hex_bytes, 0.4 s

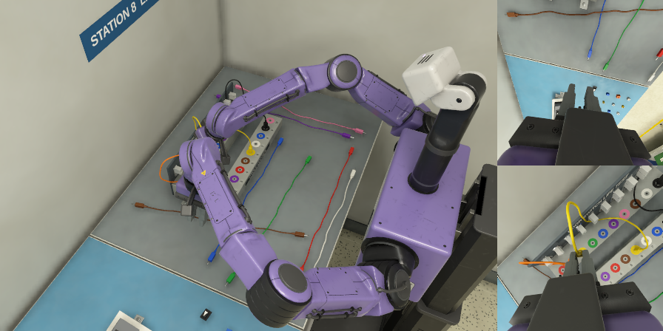R -130 981 918, -31 86 41, 84 5 54, 11. L -127 917 610, -11 99 -7, 91 7 -40, 21. Base. Camera 1149, 0 76 65, 100 0 0

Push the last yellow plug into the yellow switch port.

75F7E69127F6875775FFF800800800800800800C77800800800
